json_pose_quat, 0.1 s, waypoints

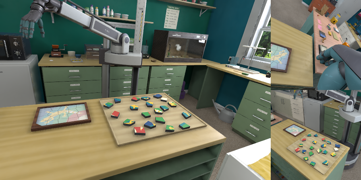R 658 -389 400, 0 0 -100, 100 0 0, 93, tips 15 -10 122, 21 103 119, 4 105 123, -13 105 119, -28 102 98. Base. Camera 1525 193 490, -92 0 -38, -4 100 9
{"arm": {"position": [0.658, -0.389, 0.400], "rotation": [0.000, 0.707, 0.707, 0.001], "gripper": 0.093, "thumb": [0.015, -0.010, 0.122], "index": [0.021, 0.103, 0.119], "middle": [0.004, 0.105, 0.123], "ring": [-0.013, 0.105, 0.119], "little": [-0.028, 0.102, 0.098]}, "base": [0.000, 0.000, 0.000]}

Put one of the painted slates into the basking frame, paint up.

{"base": [0.035, 0.016, 0.000]}
